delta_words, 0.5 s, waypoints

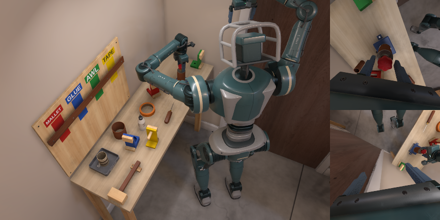R 360 917 1306, 0 100 0, -97 0 -23, 110. L 46 1251 1308, 1 100 0, 37 0 -93, 52. Base. Camera 1421, -4 79 61, 100 4 0

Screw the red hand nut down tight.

R down 1 L up 51 tipaway 0 B500500500
